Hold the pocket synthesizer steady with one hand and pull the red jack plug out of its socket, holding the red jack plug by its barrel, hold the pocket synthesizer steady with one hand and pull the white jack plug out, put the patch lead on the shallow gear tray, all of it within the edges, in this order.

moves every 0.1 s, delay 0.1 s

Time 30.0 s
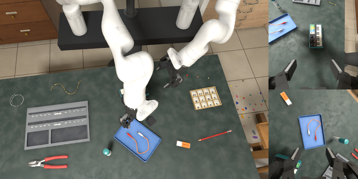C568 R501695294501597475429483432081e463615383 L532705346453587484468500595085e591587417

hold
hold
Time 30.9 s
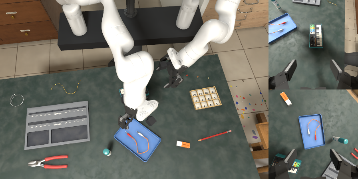C568 R501695294501597475429483432086e463615383 L532705346453587484468500595085e591587417

done
